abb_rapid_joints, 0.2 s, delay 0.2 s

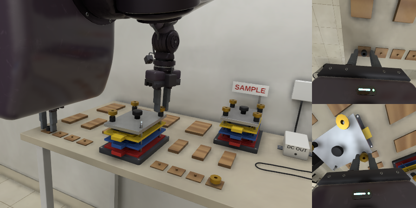R joints 106 16 -114 91 -70 15 -83, 490 -46 125, 0 0 -100, 93 -38 0, 25. L joints 97 73 -124 119 -65 -11 -47, 352 319 18, 0 0 -100, 1 -100 0, 36. Torso joints 744. Base. Camera -201 -371 354, 86 43 -28, 46 -89 6
T_ROB_R: MoveAbsJ [106.0,15.8,-114.3,91.3,-69.7,14.8,-82.9], vmax, fine, tool0;
T_ROB_R: g_MoveTo 25.2;
T_ROB_L: MoveAbsJ [96.7,73.5,-124.0,119.5,-64.5,-11.5,-46.8], vmax, fine, tool0;
T_ROB_L: g_MoveTo 35.9;
Set_torso [744.0];
Set_base [0.0,0.0,0.0];

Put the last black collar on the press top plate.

T_ROB_R: MoveAbsJ [106.0,15.7,-114.3,91.3,-69.8,14.8,-82.9], vmax, fine, tool0;
T_ROB_R: g_MoveTo 0.0;
T_ROB_L: MoveAbsJ [96.7,73.4,-123.9,119.3,-64.5,-11.3,-46.8], vmax, fine, tool0;
T_ROB_L: g_MoveTo 0.0;
Set_base [0.2,0.0,0.0];
